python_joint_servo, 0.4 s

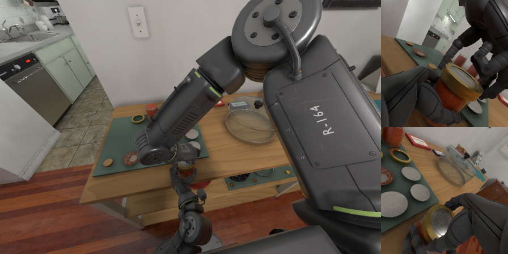R joints 127 -3 -127 117 106 -80 170, 377 -45 859, 1 0 -100, 36 -93 0, 68, tips 12 0 105, 20 80 106, 5 81 105, -9 36 47, -18 35 43. L joints -17 -2 -56 120 -79 -65 138, 374 -45 809, 82 -49 -29, -51 -86 0, 65, tips 13 -2 104, 17 -82 107, 4 -78 106, -11 -78 103, -23 -77 91. Torso joints 608. Base. Head -11 45. Camera 132 -16 1281, 69 -13 -71, -19 -98 0
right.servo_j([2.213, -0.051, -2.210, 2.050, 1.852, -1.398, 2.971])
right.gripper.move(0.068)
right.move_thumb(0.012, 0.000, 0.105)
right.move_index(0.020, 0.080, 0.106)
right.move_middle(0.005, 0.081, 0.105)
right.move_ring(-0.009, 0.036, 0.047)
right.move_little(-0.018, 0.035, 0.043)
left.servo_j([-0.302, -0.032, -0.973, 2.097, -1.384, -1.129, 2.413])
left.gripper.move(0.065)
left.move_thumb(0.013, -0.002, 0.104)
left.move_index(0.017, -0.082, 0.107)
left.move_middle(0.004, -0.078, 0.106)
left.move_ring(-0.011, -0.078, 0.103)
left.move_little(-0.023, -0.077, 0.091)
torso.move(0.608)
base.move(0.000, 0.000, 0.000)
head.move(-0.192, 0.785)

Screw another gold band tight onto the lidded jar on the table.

right.servo_j([2.288, -0.158, -2.316, 1.930, 2.137, -1.321, 3.020])
right.gripper.move(0.053)
right.move_thumb(0.015, 0.035, 0.101)
right.move_index(0.019, 0.063, 0.107)
right.move_middle(0.005, 0.062, 0.104)
left.servo_j([-0.258, -0.052, -1.018, 2.055, -1.428, -1.248, 2.457])
left.gripper.move(0.050)
left.move_thumb(0.016, -0.038, 0.098)
left.move_index(0.017, -0.070, 0.108)
left.move_middle(0.004, -0.065, 0.104)
left.move_ring(-0.011, -0.074, 0.103)
left.move_little(-0.023, -0.078, 0.091)
